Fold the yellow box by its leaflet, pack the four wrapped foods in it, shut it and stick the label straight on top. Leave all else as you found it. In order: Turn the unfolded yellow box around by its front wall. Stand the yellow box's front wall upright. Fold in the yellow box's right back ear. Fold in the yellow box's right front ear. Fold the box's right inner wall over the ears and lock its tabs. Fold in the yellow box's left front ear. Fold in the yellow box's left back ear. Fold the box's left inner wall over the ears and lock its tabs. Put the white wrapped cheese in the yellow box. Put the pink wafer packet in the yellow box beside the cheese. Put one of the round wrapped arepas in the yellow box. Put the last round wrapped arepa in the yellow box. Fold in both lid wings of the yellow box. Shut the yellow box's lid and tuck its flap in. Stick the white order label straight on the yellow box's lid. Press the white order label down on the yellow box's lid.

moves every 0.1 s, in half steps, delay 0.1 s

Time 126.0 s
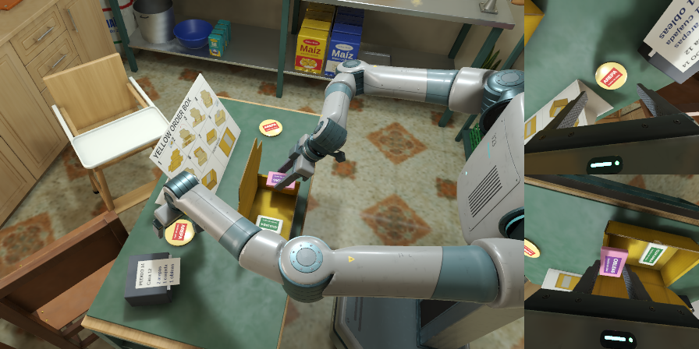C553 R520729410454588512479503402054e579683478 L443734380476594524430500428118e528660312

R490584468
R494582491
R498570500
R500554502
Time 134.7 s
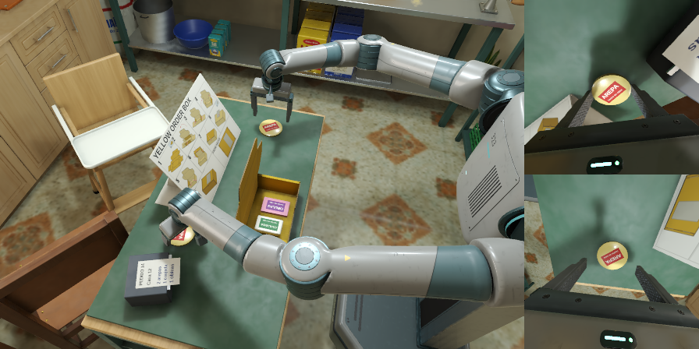C553 R517734496504598517403500524116e597669505 L443750380476594523430500428091e529669316

hold
L505492497
L507466494
L514434488502498500500
L532404473501494496500
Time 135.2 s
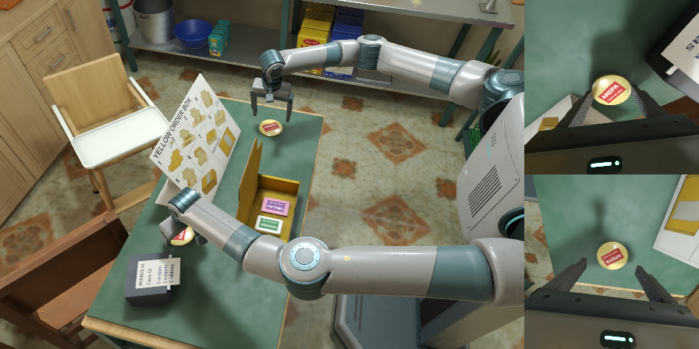C553 R517734496504598517403500524116e597669505 L444748379476594523430500428091e529666313

L553390456498492492500e489434416
L568388442496490491500
L573388438495490489500
L576390440495488489500
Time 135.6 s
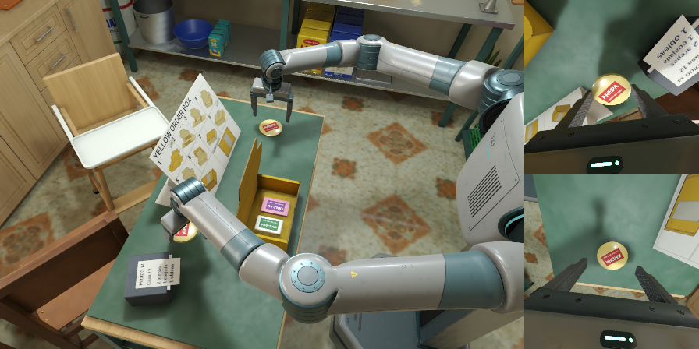C553 R517734496504598517403500524116e597669505 L452730372478595521434501425091e528654296

L578390441495488489500
L581392445496486491500e513438429
L586394447496486493500e516438432
L592398454495486495500e519436437
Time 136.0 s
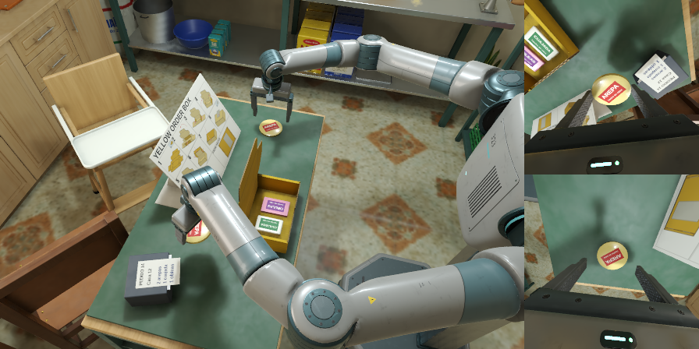C553 R517734496504598517403500524116e597668505 L464712363481597517440502420091e530643281

L601404460495486495500e521444443
L610416470495486497500e519450454
L619430482496486499500e520460456
L630458498496486499500e514466474
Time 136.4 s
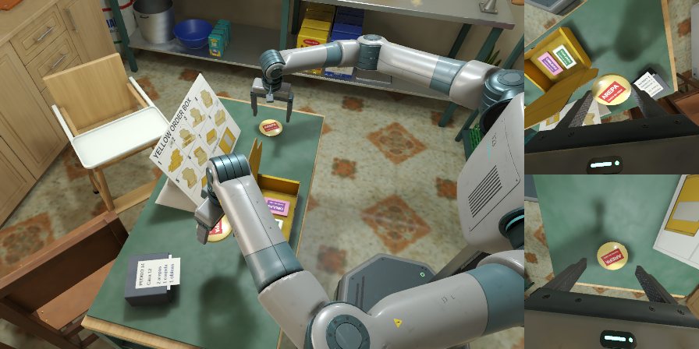C553 R517734496504598517403500524116e597669505 L481696356481597513447501415091e534634271

L634486516496484501500
L627520536498484500500
L611548556499484502500
L588570573499484502500
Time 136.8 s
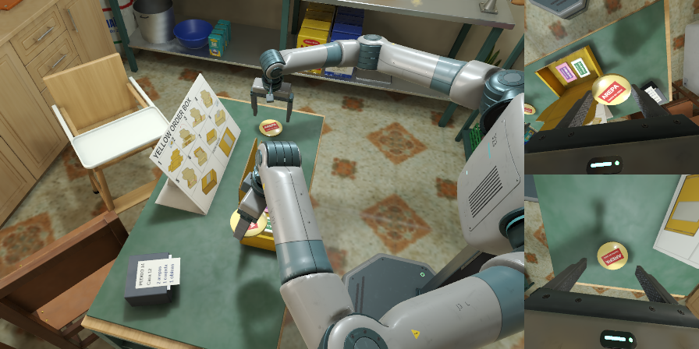C553 R517734496504598517403500524116e597669505 L503694359478597509455498411091e534632271

L568586582501484504500
L549594589503484505500
L537596590504484507500e473554598
L525598593504484509500e477560605
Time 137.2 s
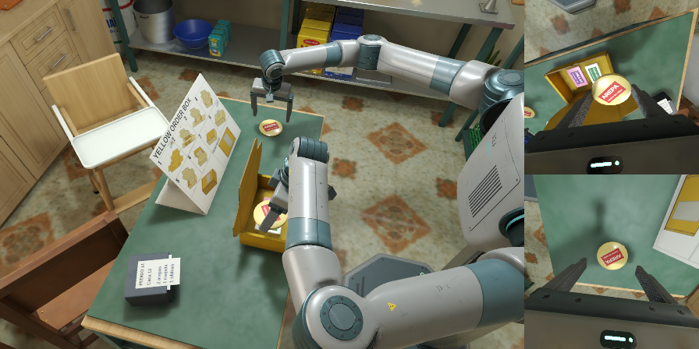C553 R516734496504598517403500524116e597669505 L514709373474596507465497407091e529640286

L517598593506484509500e482562601
L510600588508484508500
L503600578508486508500
L499594552506490507500
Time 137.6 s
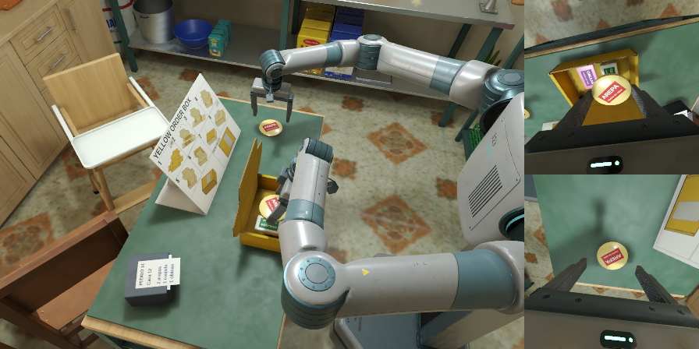C553 R517735496504598517403500524116e597669505 L516727389469595507474499403091e527651303

L496586526
L495570505
L498554499e504532507
L501532496e502518501
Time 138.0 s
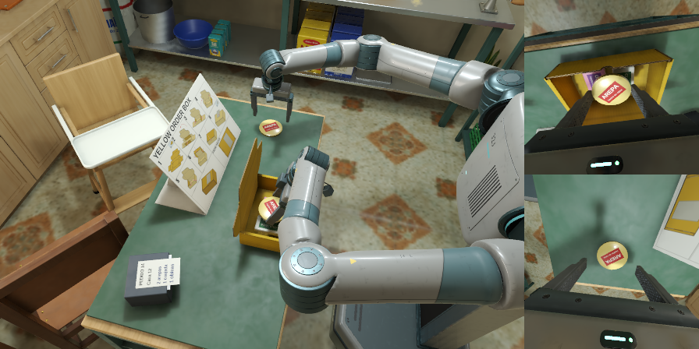C553 R517734496504598517403500524116e597669505 L516741394467594507477500403091e528660307

hold
hold
L501498498
hold
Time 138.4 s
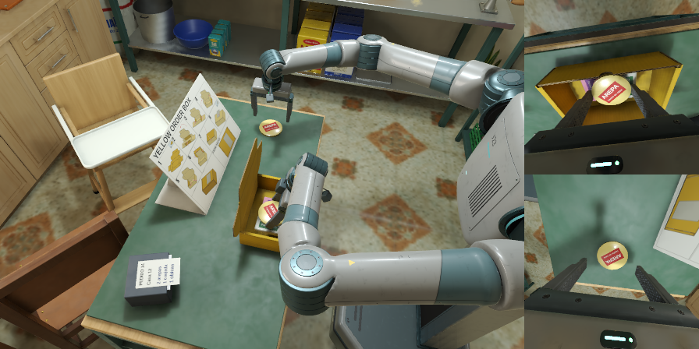C553 R517734496504598517403500524116e597669505 L516744394467594508477500403091e528661307

hold
hold
L500498498
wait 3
L501500498500500500511
hold
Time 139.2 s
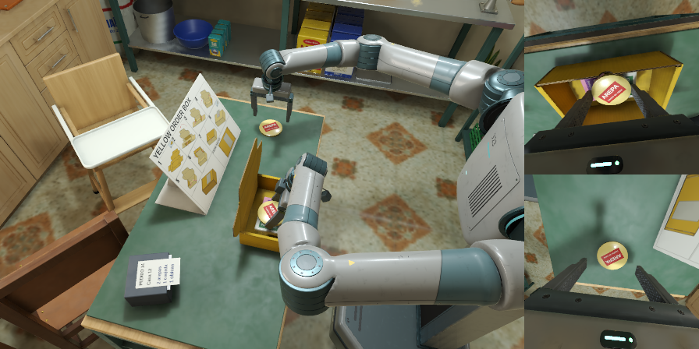C553 R517734496504598517403500524116e597669505 L515745394467594508477500403091e528661307

hold
hold
L501490498
L505452495
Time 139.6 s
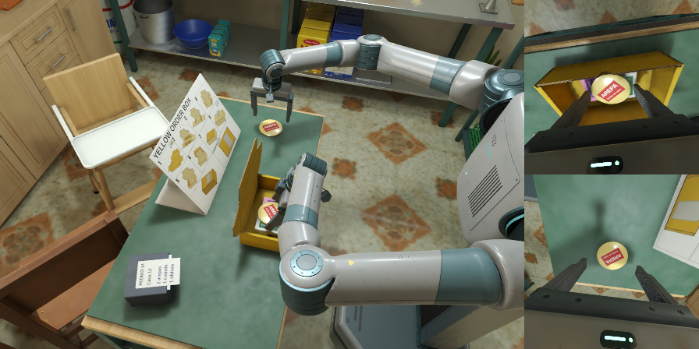C553 R517734496504598517403500524116e597669505 L515745394467594508477500403102e528661307

L506412490500504500497
L501402471494518491500
L496422450487536483500
Re495500495 L487446431484552477497e503446431
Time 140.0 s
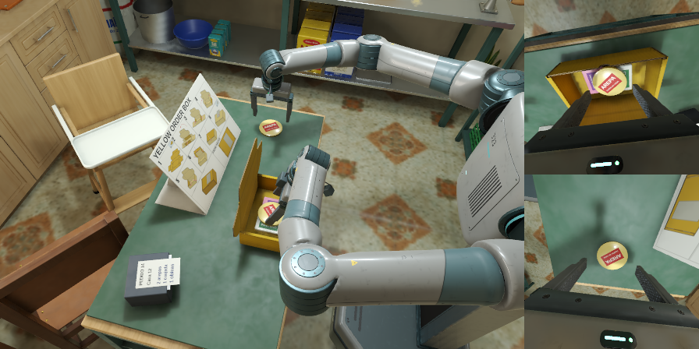C553 R517734496504598517403500524116e597669505 L516732392469595508472498404099e527652302

L483460424487558474500e505460422
L480462420494562475497e510470417
L480462420498562476500
L478462423505564478497
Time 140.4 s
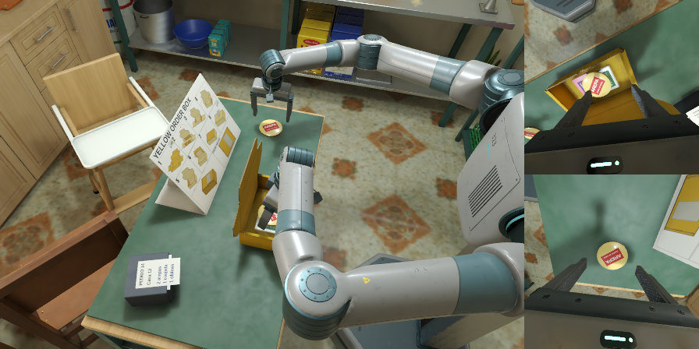C553 R517734496504598517403500524116e597668505 L512725379486599509441499419093e529646287

L475462426511564479500
L471462427516564483497
L470462429523564486500
L468464430529562493497
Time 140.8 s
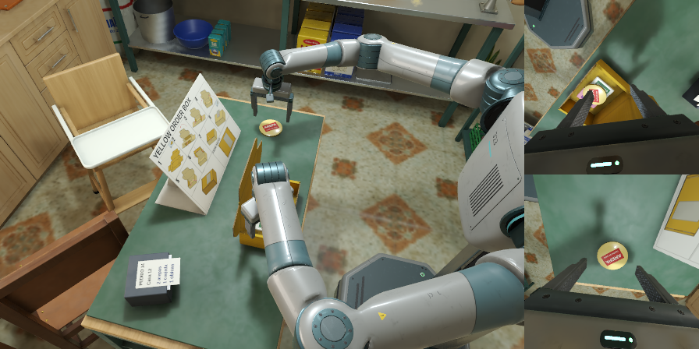C553 R517734496504598517403500524116e597668505 L508719367503598518416512447087e533646272

L466464432532560498500
L462462439536556505497
L458460449540554511500
L449458463543550516497
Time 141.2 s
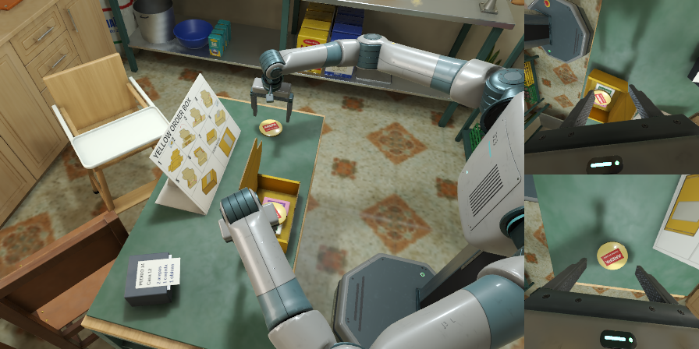C553 R517734496504598517403500524116e597668505 L501713356513593534404520483081e538650259

L443458477544548520500
L435460498543546524497
L437464512542542527500e493526514
L454474514530528521497
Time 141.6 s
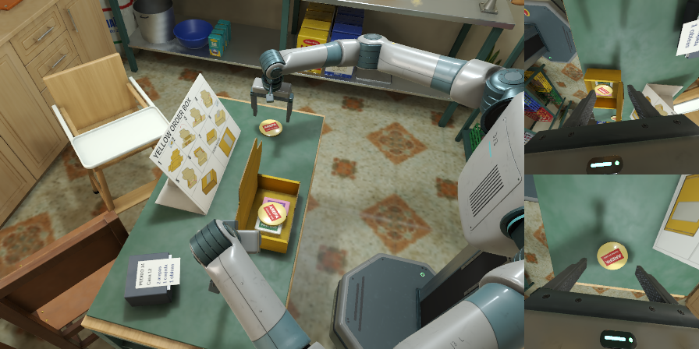C553 R517734496504598517403500524116e597668505 L491706352516583553402509515075e540655256

hold
L495492503505504505497
hold
L504498499500500500497
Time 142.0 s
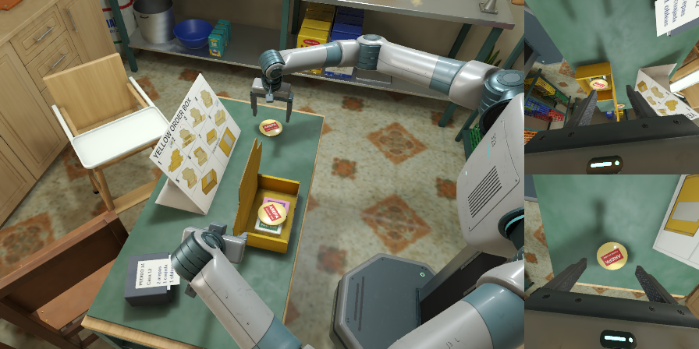C553 R516734496504598517403500524116e597669505 L486703354515579560403500525069e540656257

hold
L502498500500500500497
hold
R502498501 L502498500500500500497
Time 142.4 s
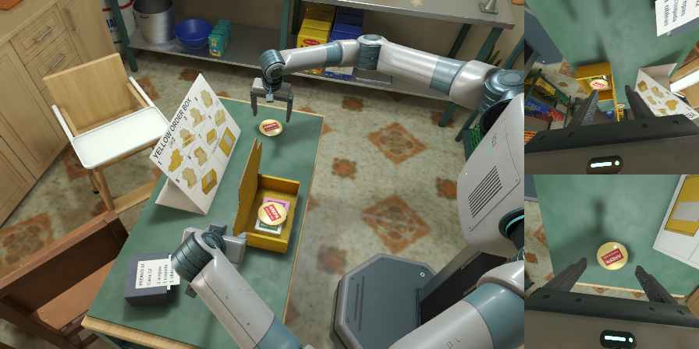C553 R516734496504598517403500524116e597669505 L486703354515579560403500525063e540656257

hold
L502498500500500500497
hold
hold
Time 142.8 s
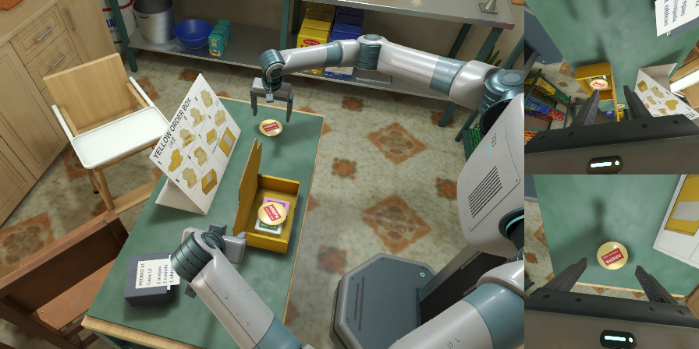C553 R517734496504598517403500524116e597669505 L486703354516579560403500525057e540656257

R503524503
R502550510500500500497
R503570512
R501568512500500500497 L502500501500500500497
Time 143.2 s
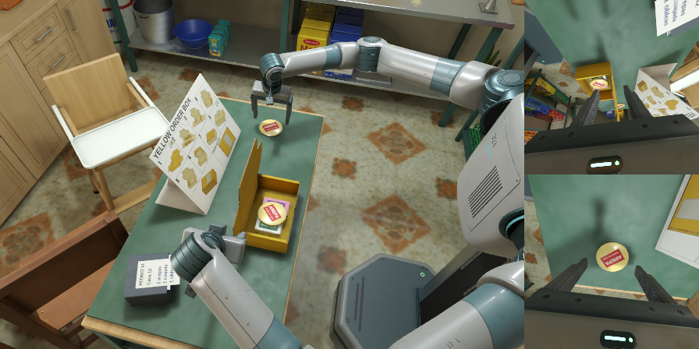C553 R517741497504598517403500524113e597672504 L486703354516579560403500525057e540656257

R501558506
R503546503e495518489 L504498499
R502528501
hold
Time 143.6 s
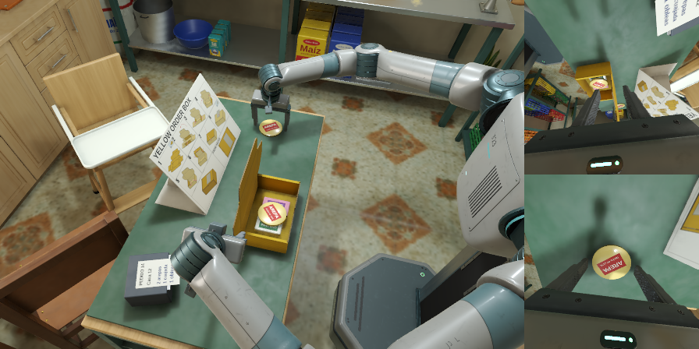C553 R517750498505598517403500524110e597676503 L486703354516579560403500525054e540656257

R502502500
R502498500500500502497
hold
hold
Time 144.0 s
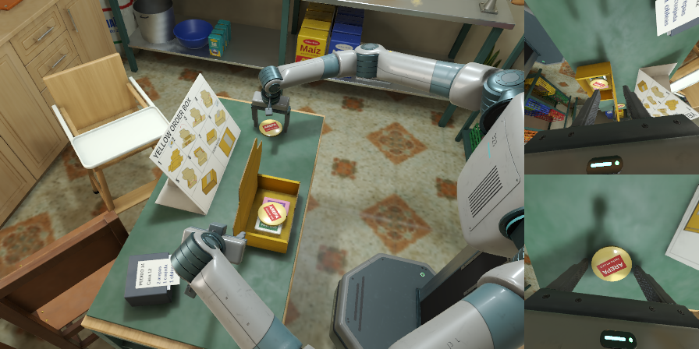C553 R516751498504598517403499524107e598676503 L486703354516579560403500525054e540656257

R502498500500500500497
hold
R502498500500500500497
hold
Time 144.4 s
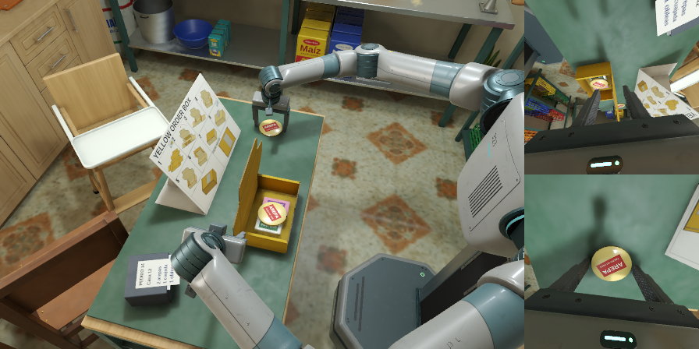C553 R516751498504598517403500524101e598676503 L486703354516579560403500525054e540656257

R504498499500500500497
hold
R502498500500500500497
hold
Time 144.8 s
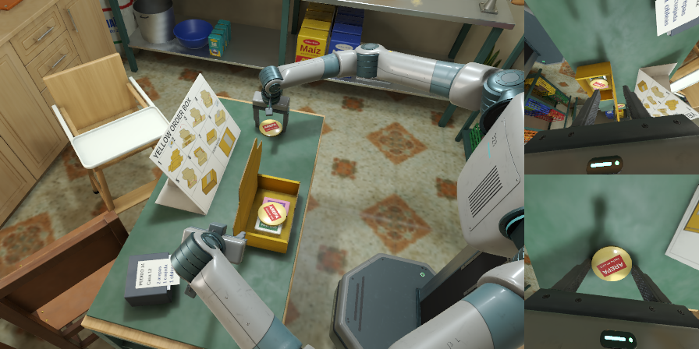C553 R517751498504598517403500524095e598676503 L486703354516579560403500525054e540656257

R502498500500500500497
hold
R502498500500500500497
hold
R502498500500500500497
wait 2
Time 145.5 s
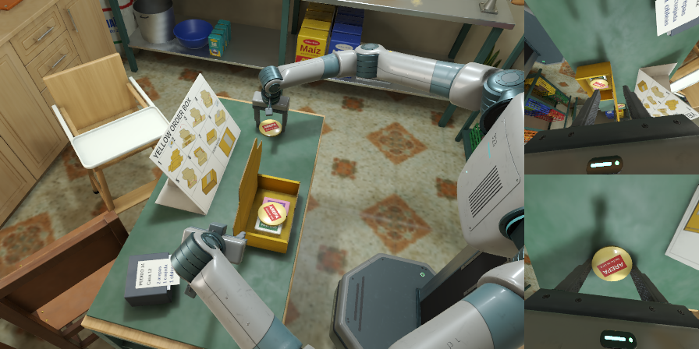C553 R517751498504598517403500524091e598676503 L486703354516579560403500525054e540656257

hold
R504468493500498500500
R507442480500492500500
R513428445498476500500
R520436408498458499500
R523448381496446499500e494486500
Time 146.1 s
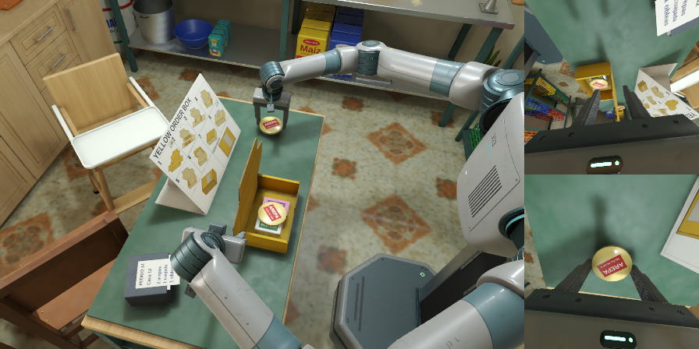C553 R518743493502598517401500517091e599673505 L486703354516579560403500525054e540656257

R523454372496442499500e486486493
R523460368496442499500e478490485
R522464367498442499500e469492477
R522468365498442499500e464494470
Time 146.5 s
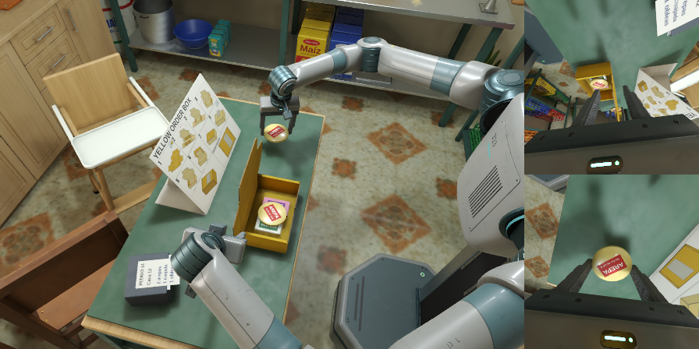C553 R521735472497599516401500483091e596671504 L486703354516579560403500525054e540656257

R517470364498442499500e455494462
R515474364498442499500e452496456
R509478364498442500500e448498449
R503480363500440500500e442494440
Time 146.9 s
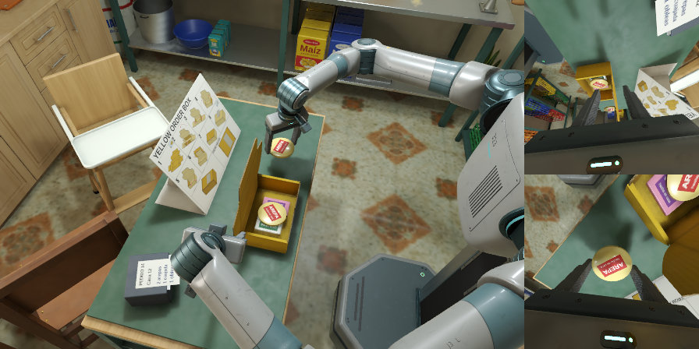C553 R524730448493599513413500450091e589670497 L486703354516579560403500525054e540656257

R494478363500440500500
R486482363500440500500
R478486365500442502500
R474498366500442502500
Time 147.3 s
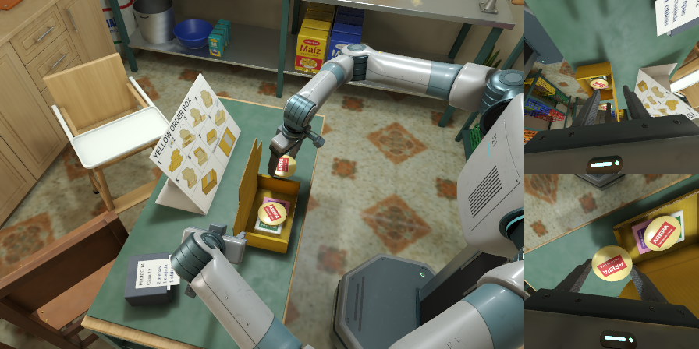C553 R522727425488599510436500423091e578669485 L486703354516579560403500525054e540656257

R473506369500442502500 L502498501
R474520372500444502500
R474534387501450504500e461514419
R481552424501466504500e477522440
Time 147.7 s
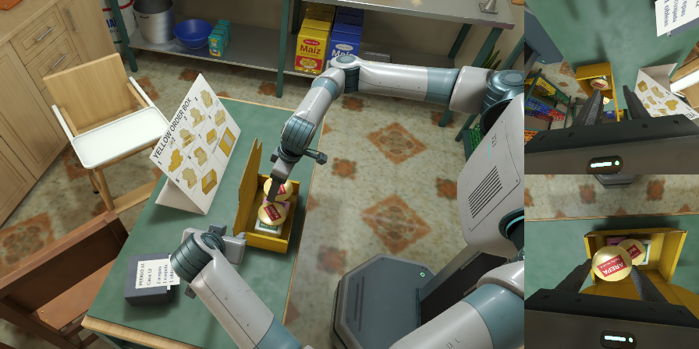C553 R517729402485599506466501406091e569670470 L486703354516579560403500525054e540656257

R486564462e491528465
R496562491
R500552502
R503530503498500500500
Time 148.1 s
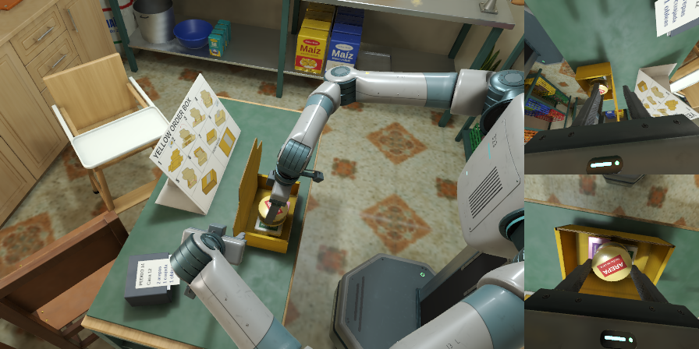C553 R515740395483598505477501403091e569675465 L486704354516579560403500525054e540656257

R500512502
hold
R502500501
hold
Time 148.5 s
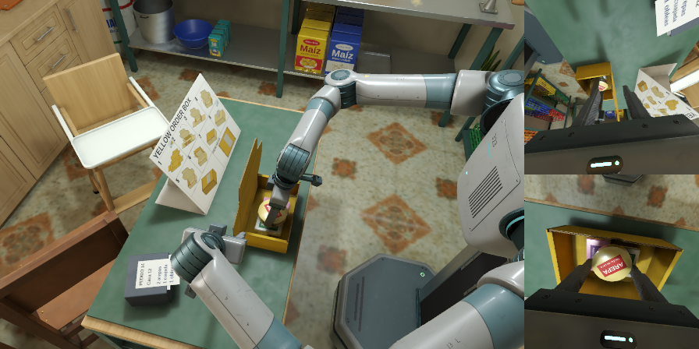C553 R514743395483598504477500403091e569676465 L486703354516579560403500525054e540656257

R502500501500500500512
hold
R502500501
hold
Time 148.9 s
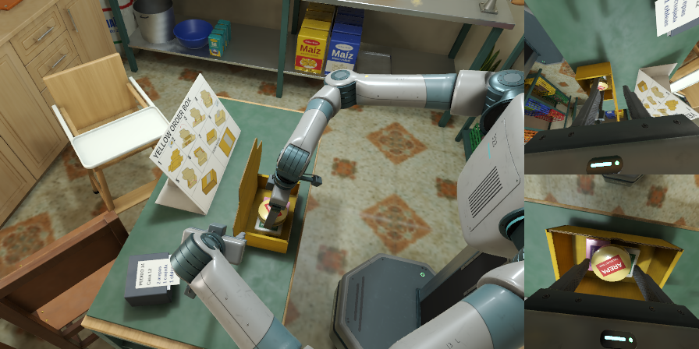C553 R514743395483598504477500403103e569676465 L486704354516578560403500525054e540656257

R502490501
R507456502500498500500
R510418508502492500497
R512400522503476495500
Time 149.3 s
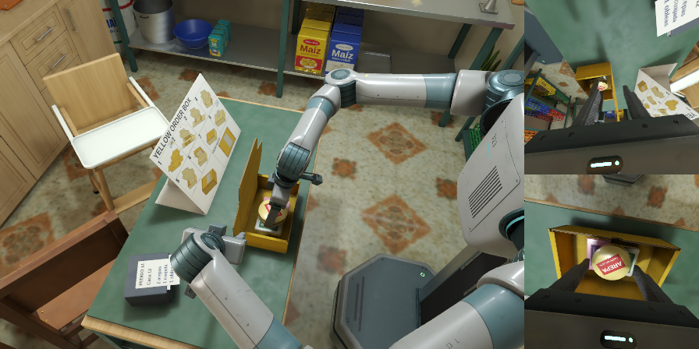C553 R515737395483598504478500402101e569673466 L486704354516578560403500525054e540656257

R513406536504456491497
R512418548505444488500
R512424555503438489497
R510424555501436489500
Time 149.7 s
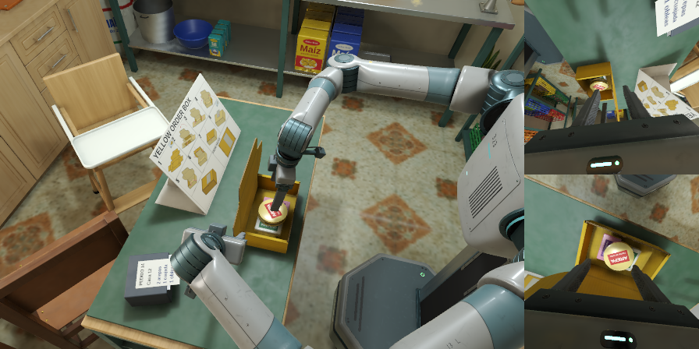C553 R517722402487599503507503400095e569663473 L486703354516578560403500525054e540656257

R508424558499436490497e518444545
R508426558500436492500
R507426560499436494497
R507430560495436497500
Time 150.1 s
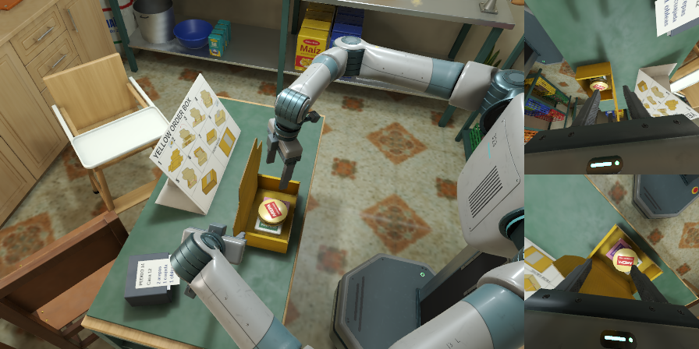C553 R518710412492600498544502410089e573654481 L486703354516578560403500525054e540656257

R503432561493436498497
R493440564492436500500
R484448566490436502497
R471464565491436504500
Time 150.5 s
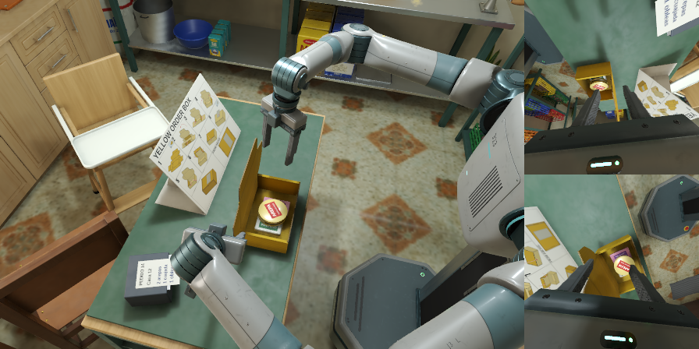C553 R517699422495599491574498433083e578649489 L486703354516578560403500525054e540656257

R460478562490436509497
R448498556490436511500
R444510549488440511497
R459514533492458508500
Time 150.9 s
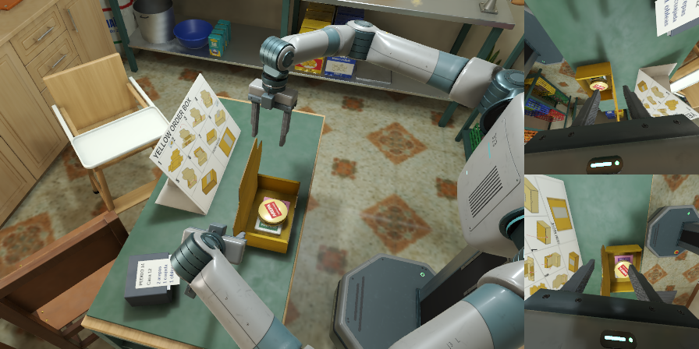C553 R508697432495598482594499465077e580650491 L486703354516579560403500525054e540656257

R479508516497478505497
hold
R502496500500500502497
hold
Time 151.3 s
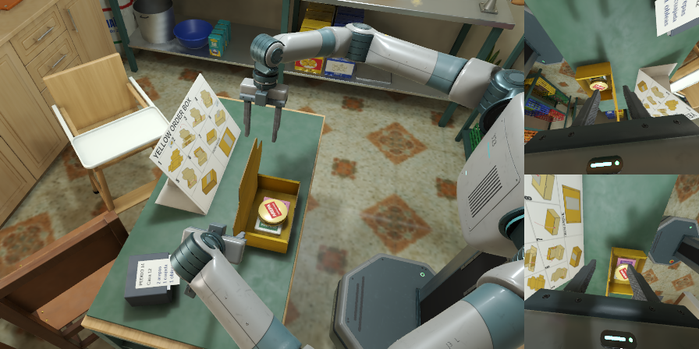C553 R505699434495598480597500475071e580651491 L486703354516579560403500525054e540656257

R502498501500500500497
hold
R502500501500500500497
hold
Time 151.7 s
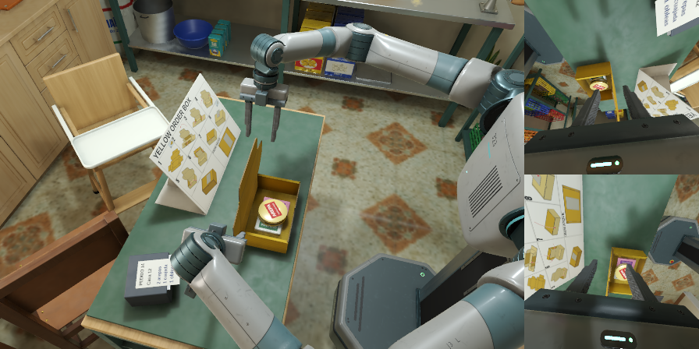C553 R505699434495598480597500475065e580651491 L486703354516579560403500525054e540656257

R504498501500500502497
hold
R502498500500500500497
hold
